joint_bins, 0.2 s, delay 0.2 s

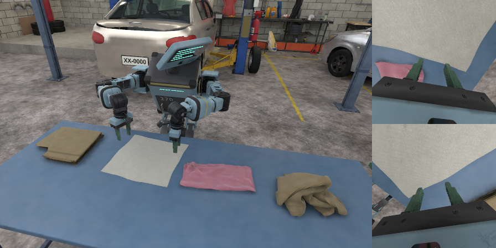R joints 130 23 -84 71 -87 100 -16, 620 -151 906, -1 0 -100, 90 -44 -1, 55. L joints 131 21 -88 65 94 -96 -47, 643 148 895, 1 -1 -100, -100 3 -1, 52. Torso joints 292. Base. Camera 1553 362 1588, -85 -16 -51, -20 98 2

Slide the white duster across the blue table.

125 125 127 118 125 126 92 121 123 120 127 110 125 130 115 121 128 128 128 128
